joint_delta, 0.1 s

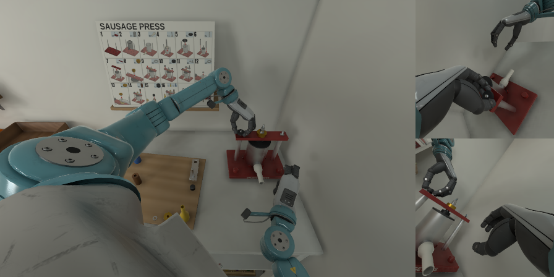R joints 24 -3 -63 81 -76 -44 98, 497 129 158, 77 34 -54, 55 6 83, 40, tips 15 19 124, 21 74 125, 4 74 125. L joints 55 47 -35 68 88 -80 -56, 537 350 195, 0 -1 -100, -48 88 -1, 19, tips 18 -29 124, 24 -63 125, 6 -64 124. Torso joints 424. Base. Head 47 42. Camera 90 61 627, 50 54 -67, 74 -68 0

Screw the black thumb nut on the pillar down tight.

R500500500499500500501501t500500500m500500500 L503498499496498500499487t501500500i499499500m500499500 B500500500
